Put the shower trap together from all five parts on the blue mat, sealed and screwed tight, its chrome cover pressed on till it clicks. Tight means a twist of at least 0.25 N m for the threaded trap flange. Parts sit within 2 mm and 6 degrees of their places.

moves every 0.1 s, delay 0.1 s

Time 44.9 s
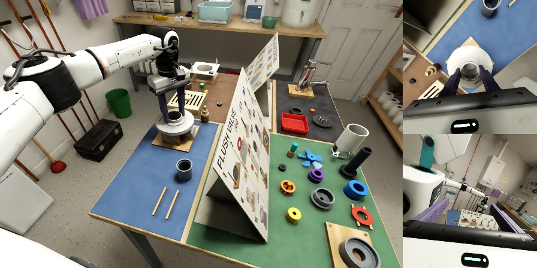C544 R562517261415507553549473583128e616585205 L475608386500600500417500444056e432540324

L500500500500551500500
L500500500500551500500
L500500500500548500500
L500500500500530500500
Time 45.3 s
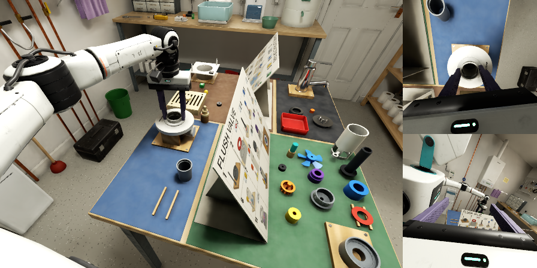C544 R562517261415507553549473583128e616585205 L475608386500600500402500518056e432540324

L500500500500511500500
hold
hold
L500500500500499500510
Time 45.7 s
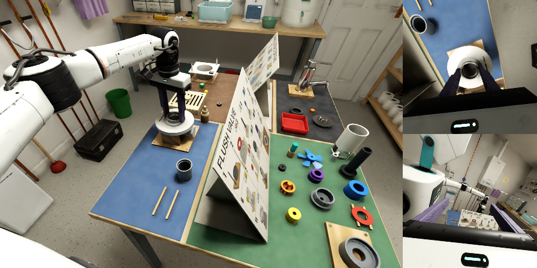C544 R562517261415507553549473583128e616585205 L475608386500600500410500544056e432540324

hold
L500500500500500500500
hold
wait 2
L500500500500496500500
